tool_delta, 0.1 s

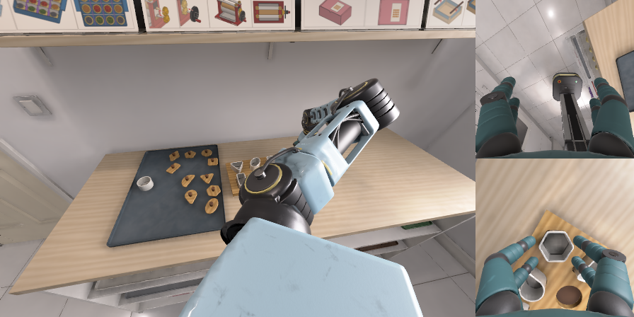R 344 512 620, 19 97 18, 70 0 -72, 54, tips 19 -36 131, 19 35 131, -19 35 131, -19 -35 131. L -529 266 -98, 0 100 0, 34 0 94, 112, tips 19 66 131, 19 -66 131, -19 -66 131, -19 66 131. Base. Head -70 42. Camera 578, 0 67 74, 100 0 0

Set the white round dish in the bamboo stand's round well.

R469478473499496502501i500500500m500500500r500499500 L500500500 B500500500 E500500
